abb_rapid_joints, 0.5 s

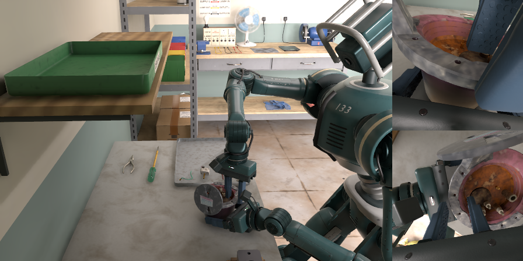R joints 99 4 -103 90 -81 78 31, 410 58 103, 0 0 -100, 79 -61 0, 31. L joints 2 25 -34 116 -154 28 -3, 451 26 22, 70 -65 -29, -68 -74 1, 97. Torso joints 351. Base. Camera 568 956 703, -5 -92 -39, -100 5 -1
T_ROB_R: MoveAbsJ [99.1,4.3,-102.9,89.8,-80.5,77.8,31.3], vmax, fine, tool0;
T_ROB_R: g_MoveTo 31.2;
T_ROB_L: MoveAbsJ [1.5,25.2,-34.1,115.6,-153.9,27.9,-3.4], vmax, fine, tool0;
T_ROB_L: g_MoveTo 96.7;
Set_torso [350.8];
Set_base [0.0,0.0,0.0];

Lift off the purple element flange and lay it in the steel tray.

T_ROB_R: MoveAbsJ [97.9,4.1,-103.8,89.7,-81.7,76.6,31.5], vmax, fine, tool0;
T_ROB_L: MoveAbsJ [1.6,25.2,-34.1,115.7,-153.9,28.2,-3.4], vmax, fine, tool0;
T_ROB_L: g_MoveTo 87.4;
